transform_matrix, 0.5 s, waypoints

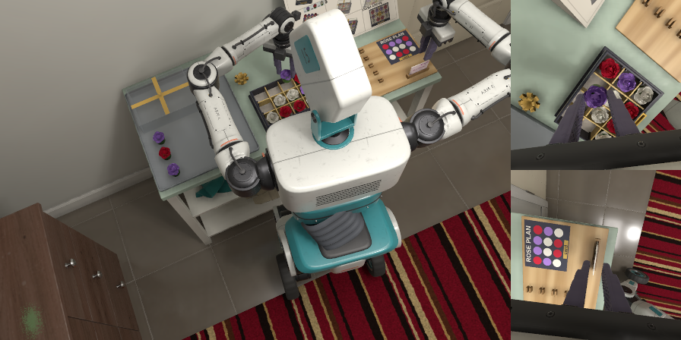R 413 -447 127, 0 0 -100, -99 -15 0, 22. L 494 17 118, -1 0 -100, -59 -81 0, 40. Base. Camera -426 208 1461, 40 0 -92, -24 -96 -11
right matrix: 0.151 -0.988 0.002 0.413 -0.988 -0.151 0.004 -0.447 -0.003 -0.002 -1.000 0.127; gripper: 0.022
left matrix: 0.810 -0.586 -0.006 0.494 -0.586 -0.810 0.000 0.017 -0.005 0.004 -1.000 0.118; gripper: 0.040
base: 0.000 0.000 0.000

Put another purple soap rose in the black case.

right matrix: 0.141 -0.990 0.003 0.413 -0.990 -0.141 0.005 -0.447 -0.004 -0.003 -1.000 0.127
left matrix: 0.804 -0.594 0.000 0.495 -0.594 -0.804 0.003 0.017 -0.001 -0.002 -1.000 0.107; gripper: 0.036
